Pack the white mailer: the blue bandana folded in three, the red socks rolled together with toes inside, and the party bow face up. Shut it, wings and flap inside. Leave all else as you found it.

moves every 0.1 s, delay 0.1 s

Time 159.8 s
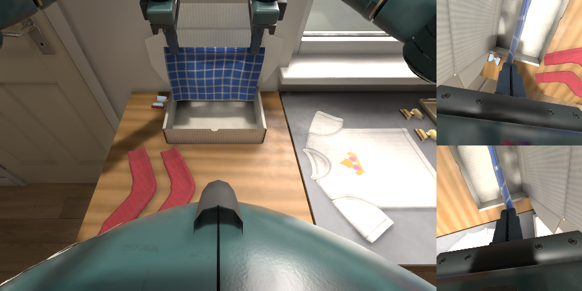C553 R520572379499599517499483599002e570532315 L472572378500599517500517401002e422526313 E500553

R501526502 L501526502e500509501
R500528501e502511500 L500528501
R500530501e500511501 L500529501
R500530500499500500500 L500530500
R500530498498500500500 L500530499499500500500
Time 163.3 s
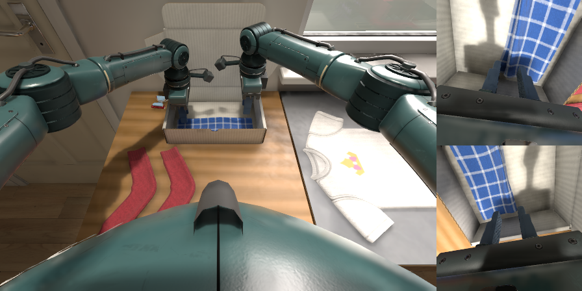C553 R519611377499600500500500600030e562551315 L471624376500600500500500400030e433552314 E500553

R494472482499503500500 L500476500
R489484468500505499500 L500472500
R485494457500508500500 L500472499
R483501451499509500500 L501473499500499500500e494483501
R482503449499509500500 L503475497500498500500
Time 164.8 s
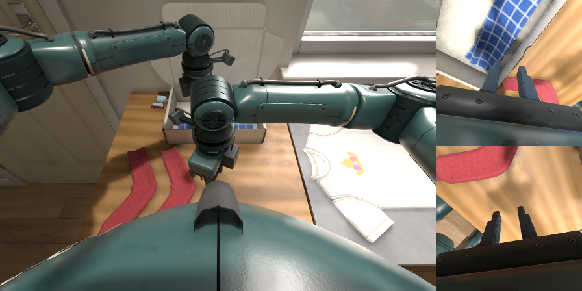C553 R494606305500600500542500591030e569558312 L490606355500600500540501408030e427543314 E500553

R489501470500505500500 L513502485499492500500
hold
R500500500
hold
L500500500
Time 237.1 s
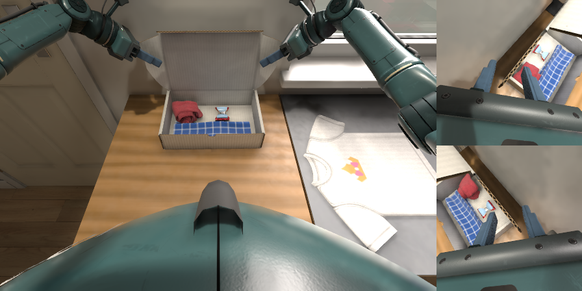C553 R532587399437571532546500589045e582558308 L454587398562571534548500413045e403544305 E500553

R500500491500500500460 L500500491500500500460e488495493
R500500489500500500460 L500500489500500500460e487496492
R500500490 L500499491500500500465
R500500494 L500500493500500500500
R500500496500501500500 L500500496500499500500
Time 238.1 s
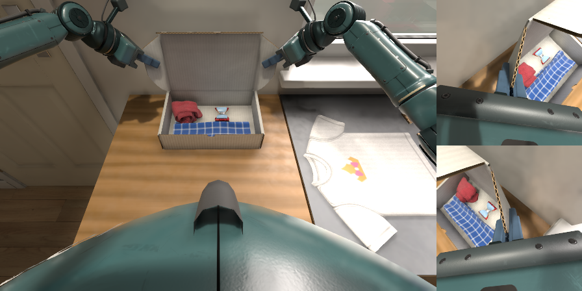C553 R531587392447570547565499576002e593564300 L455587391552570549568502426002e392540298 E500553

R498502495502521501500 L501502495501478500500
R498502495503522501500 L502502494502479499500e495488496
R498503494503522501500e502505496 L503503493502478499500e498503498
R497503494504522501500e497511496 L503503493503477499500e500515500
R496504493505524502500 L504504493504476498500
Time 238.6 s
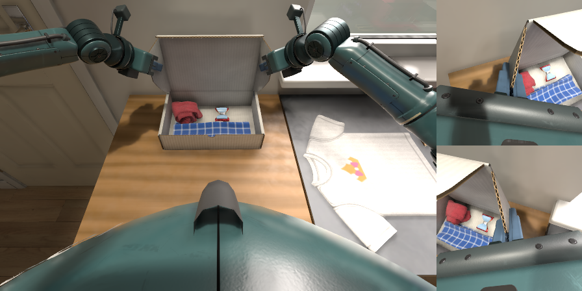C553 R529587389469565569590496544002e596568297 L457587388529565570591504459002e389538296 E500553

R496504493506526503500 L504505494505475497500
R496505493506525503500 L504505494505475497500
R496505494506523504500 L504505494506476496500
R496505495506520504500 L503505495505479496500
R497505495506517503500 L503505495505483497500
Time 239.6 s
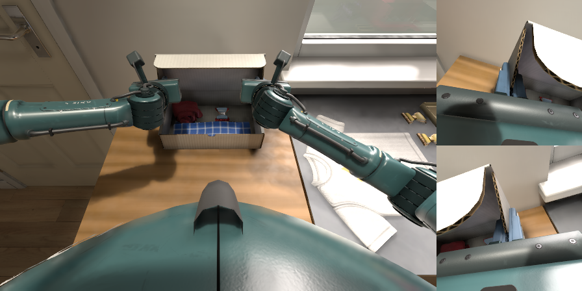C553 R526592379504529596600504494002e588587287 L460593378493528596600496509002e396558298 E500553

R501513489516501500500 L499514489515499501500
R501512491514500500500e501511486 L499513491513499500500
R501512492512500500500e500508489 L499513493512499500500
R501510494510501500500 L499511495510499500500
R500509495509501500500 L498510495508499501500
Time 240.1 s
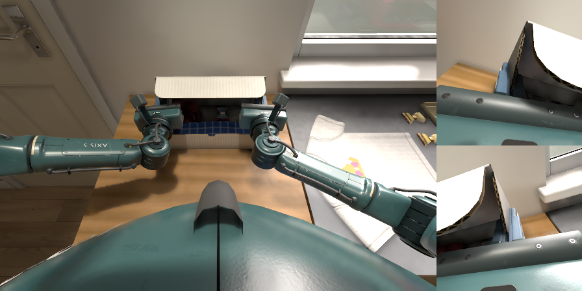C553 R527598374504502600600506496002e588594279 L460598373493501600600494507002e399568295 E500553

R500507496506501500500 L498508496506499501500
R500506497504500500500 L499506498504499500500
R500504499502500500500 L499504499
hold
hold
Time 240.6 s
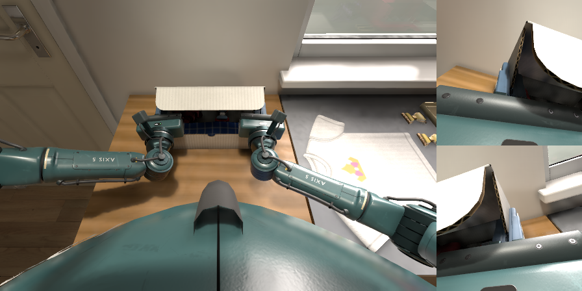C553 R526600373504494600600506497002e587595277 L460600372493493600600493506002e400571294 E500553

L499502500498499500540
L499502499498499500540
R500501500 L501501497499499500540
L502500494500500500540
L502501482499500500540e497501497
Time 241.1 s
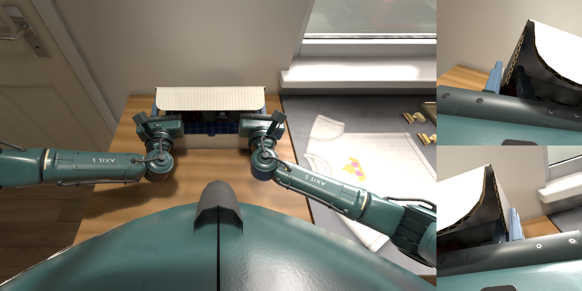C553 R526600373504494600600506497002e587595277 L460601370492494600600494507033e400571293 E500553

L501501469498500500540e492500494
L497499461491502502540e481493489
L491496460482503505540e471483485
L485491459474505508540e463470482
L484488461469507511540e463461482
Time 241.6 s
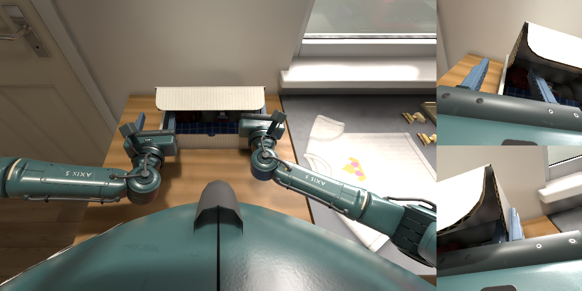C553 R527600373504494600600506497002e587595277 L457600350496518598600501504078e388564287 E500553

L491483472468510513500e471456488
L499479484470513515500e483456496
L504476494472515516500e494456504
L507474500474516517500
L510473504474517517500e510469516
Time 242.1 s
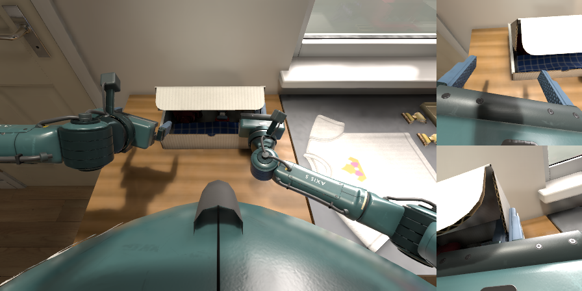C553 R527600373504494600600506496002e587595277 L455589342504566575593525474109e380542286 E500553

L514473505473519518500e517473523
L520477506473522517500
L531484509475526515500
L541494512478528511500
L547501515480530508500
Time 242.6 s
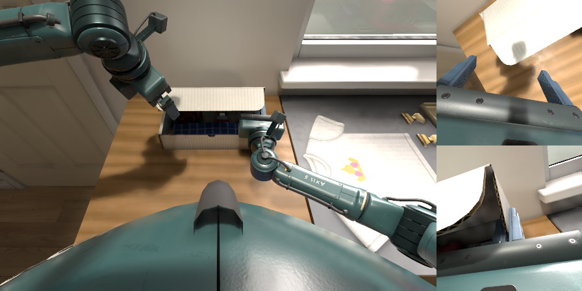C553 R526601373504494600600506496002e587595277 L469579347504593536563526427109e396530301 E500553

L549504517481531507500
L550505518481531506500
L549505517482530505500
L544506516485527505500
L535509513488522504500
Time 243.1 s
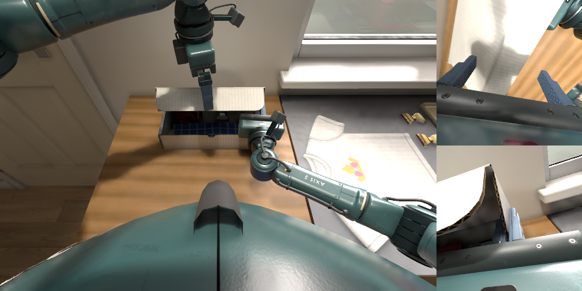C553 R526601373504494600600506496002e587595277 L495581355503600500513499401109e429531315 E500553

L520515508493513503500
L506521504498505501500
L500523502
L499520501e498507501
hold
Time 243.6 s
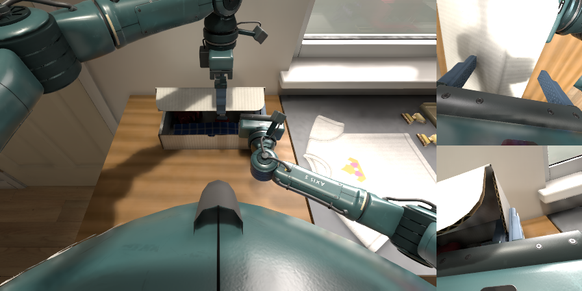C553 R526600373504494600600506496002e587595277 L500591357500600493501493400109e440536316 E500553

L499502501
hold
hold
L500501500
hold
hold
L500502500
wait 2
R501501500499501501540 L500503499501500500500
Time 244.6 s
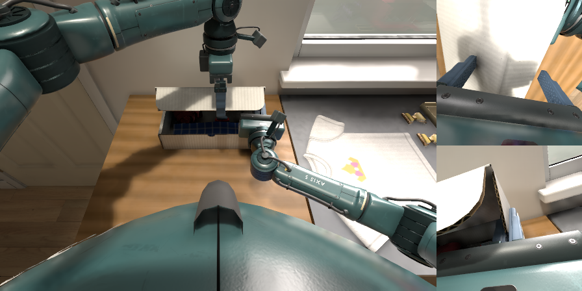C553 R526600373504494600600506496002e587595277 L500591358500600494501494400109e439536316 E500553

R501501498499501501540 L500505498502500500500
R499501488499500500540
R499500477499500500540
R502501468497499498540 L500502499
R507501465494499495537e522497484
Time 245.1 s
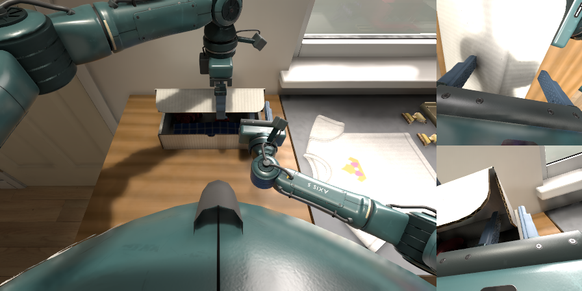C553 R527601364504496600600505496042e590597272 L500592357500600496501496400110e438536316 E500553

R517500464488497489500e534486485
R527499466482494484500e545474486
R529499474478488483500e550460490 L500505498501500500500
R524499484476483484500e548450496 L500508496502500500500
R517499497477480488500e540447502 L500509495502500500500
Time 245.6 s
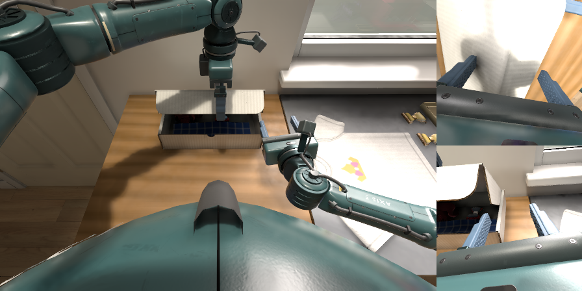C553 R539601349491529595597481515070e613580266 L500593356500600498501498400109e437536316 E500553

R511500505478479493500e530448506 L499509496
R509501509479479495500e522450508 L499508497501500500500
R508501509481480496500e514457509 L499507497501500500500
R506500508483481496500 L499507497501500500500
R505500508483482496500 L499507497501500500500
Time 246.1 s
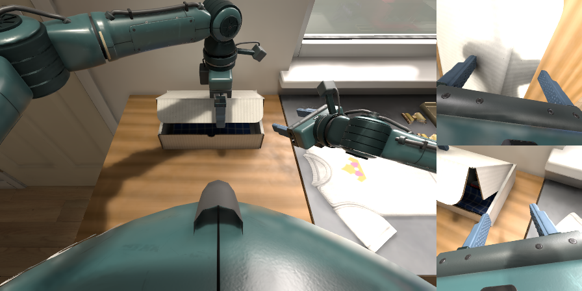C553 R544601352464562570581483557070e624557270 L500597354500600502501502400109e434537316 E500553

R505501509483482495500 L499507497501500500500
R500502514484478491500 L499508496501500500500
R496503518484474488500 L499509496501499500500
R491504523485470485500 L499507497501499500500
R486506528487467482500 L499504498
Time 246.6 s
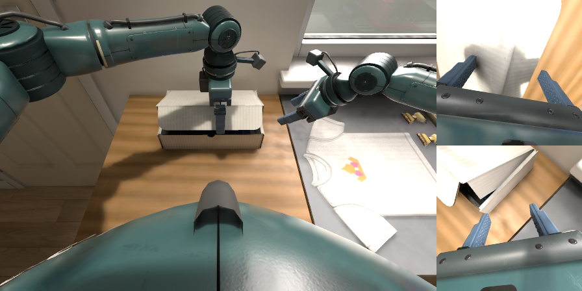C553 R543602361458585530547492588070e615549287 L500600353500600506501506400110e432539315 E500553

R483508532489466480500
R483509530490469481500
R483509524493476485500
R482512513497487491500
R486512504
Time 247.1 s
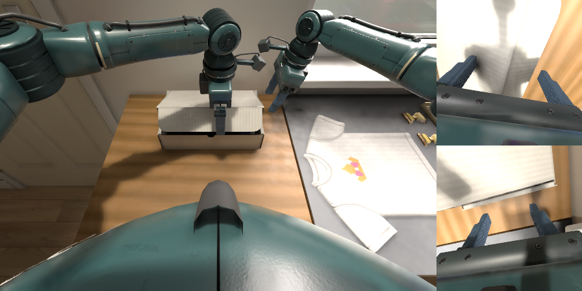C553 R534606374477597500499500600070e585548310 L500600352500600506501506400109e432539315 E500553

R493508500500500499500
hold
hold
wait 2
R499507500
R498514499
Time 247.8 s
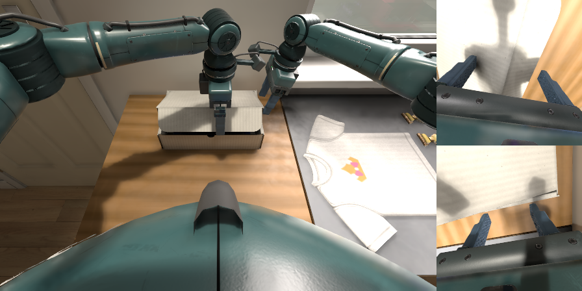C553 R532608374478597500499500600070e583549310 L500600353500600506501506400109e432539315 E500553

R498515499
R499511500
R499506500
hold
hold
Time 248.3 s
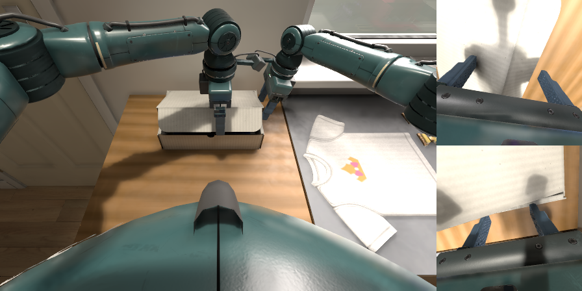C553 R531614374478597500499500600070e582551310 L500600353500600506501506400109e432539315 E500553

L500503507506500500460
R500502500 L499505513512500500460
L499506515517500500460
L500506512520500501460e493495499
L500504510519500500490
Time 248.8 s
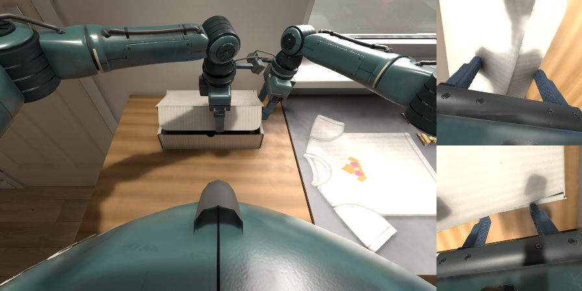C553 R531614374478597500499500600070e582551310 L499602357500597525501525403087e430538315 E500553

L501502508514500500490
L500501505508500500490
L501501502503500500477
hold
hold
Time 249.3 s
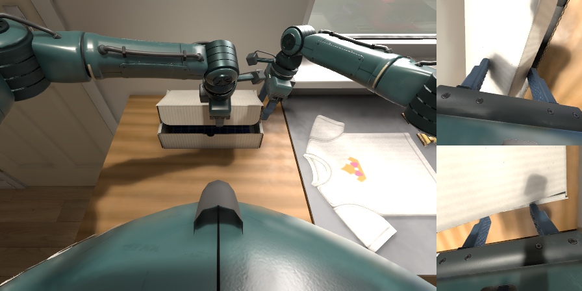C553 R531614374477597500499500600070e582551310 L500602360500591542501542409060e429538315 E500553

hold
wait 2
L500504499501500500500
L500507498504500500500
L500511498506500500500
L500512497506500500500
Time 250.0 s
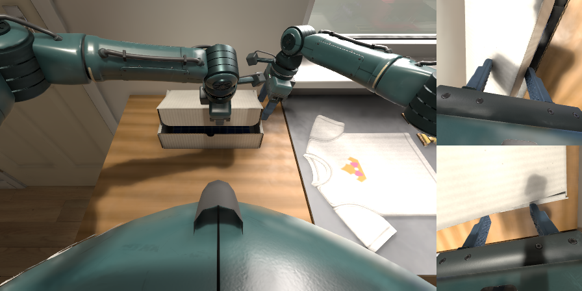C553 R531614374477597500499500600070e582551310 L500604359500589546501546411059e428539315 E500553

L500512497504500500500
L500511497500500500500
L500508497494500500500
L500506497489500500500
L500503498491500500500
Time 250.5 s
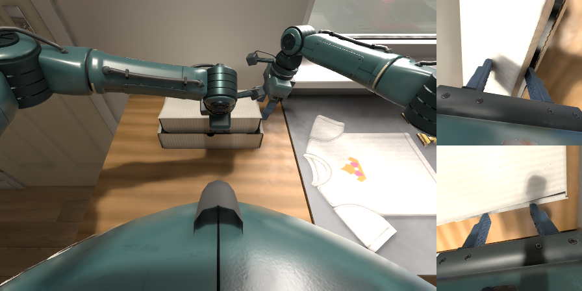C553 R531614374477597500499500600070e582551310 L500608358500588547501547412059e429541315 E500553

hold
hold
hold
L500503494488500500531
L500503488478500500500
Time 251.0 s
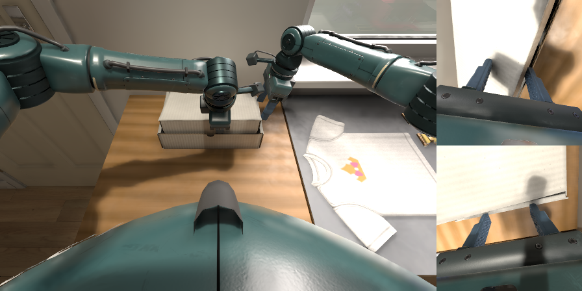C553 R531614374477597500499500600070e582551310 L500609357500591541501541409059e429541315 E500553

L501504487477500500500
L501507490482500500500e509504501
L500510494487500499500
L500512497491500499500
L500513499494500500500
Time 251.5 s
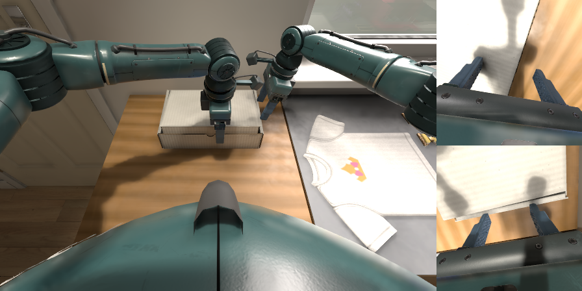C553 R531614374477597500499500600070e582551310 L500611352500599510501510401090e432544315 E500553

L500512499496500501500
L500509500
L500508500
hold
hold
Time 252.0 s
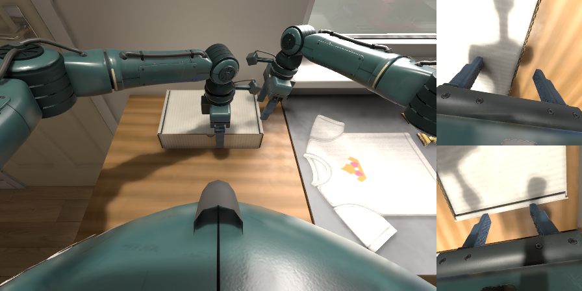C553 R531614374477597500499500600070e582551310 L500615352500600506501506400090e434546315 E500553

hold
R500488500e502491501 L499483500
R500475500e505485500 L496462499
R501466499e507481500 L486455496
R503467496e509485498 L474464491
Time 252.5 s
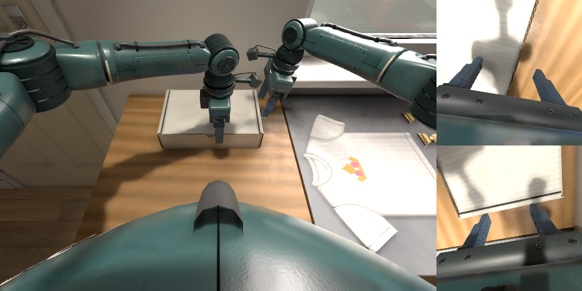C553 R531607374478597500499500600070e584546310 L498605351499600506501506400090e430539315 E500553

R505469492e513487496 L463473487
R507473488e517489493 L456479485
R509474484e521489490 L452481484
R511476481e522490489 L453482484
R512476480e522490488 L453482484
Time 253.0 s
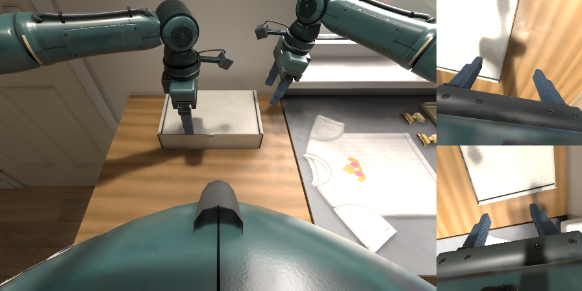C553 R535592368478598500499500600070e593541306 L477592344500600506501506400090e406533307 E500553

R511478481e519491489 L457483485
R506487489e511492494 L473489491
R502496496e504497497 L490496497e492498494
R501500500 Le500498500
L501500501500500500500
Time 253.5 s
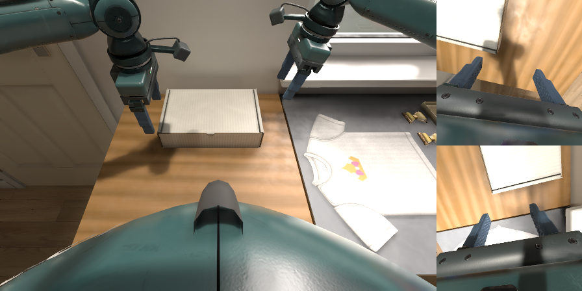C553 R539584361478598500499500600070e599537303 L462586339500600505501505400090e395530300 E500553

hold
hold
hold
hold
hold
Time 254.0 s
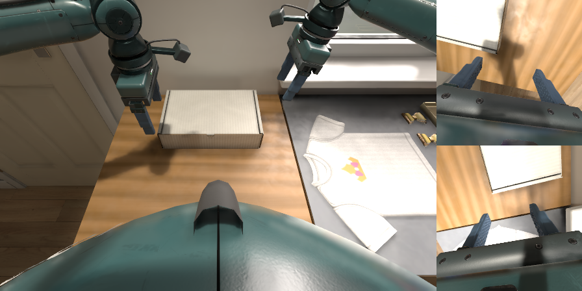C553 R539584361478598500499500600070e599537303 L462586339500600505501505400090e395530301 E500553

hold
hold
hold
hold
hold
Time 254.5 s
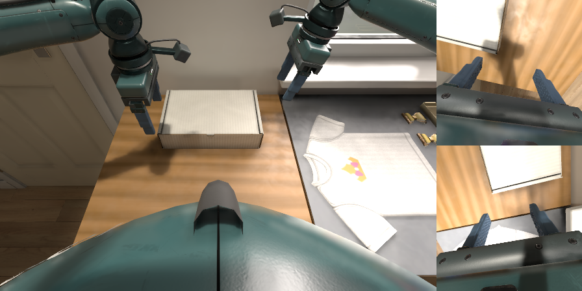C553 R539584362478598500499500600070e598537303 L462586339500600505501505400090e395531301 E500553

done
